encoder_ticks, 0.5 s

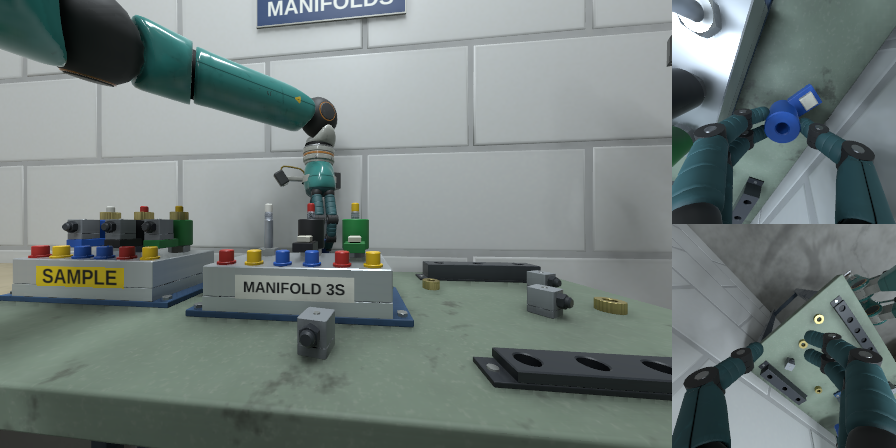R joints 124 97 -68 96 110 -110 -109, 465 -396 195, 1 1 -100, -77 63 0, 45, tips 0 -32 145, 12 30 146, -12 30 146. L joints 131 46 -91 70 -70 87 74, 605 85 71, 0 -1 -100, 92 40 0, 29, tips 0 23 145, 12 -23 147, -12 -23 146. Torso joints 370. Base. Head 6 0. Camera 183 9 105, 99 10 0, 10 -99 0
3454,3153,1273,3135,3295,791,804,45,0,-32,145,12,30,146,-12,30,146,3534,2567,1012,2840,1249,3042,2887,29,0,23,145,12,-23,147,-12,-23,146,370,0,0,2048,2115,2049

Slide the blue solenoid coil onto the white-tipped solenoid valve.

3454,3154,1273,3135,3295,791,804,45,0,-32,145,12,30,147,-12,31,147,3585,2603,1071,2852,1263,3137,2425,15,0,6,139,12,-10,143,-12,-10,143,370,0,0,2048,2115,2048
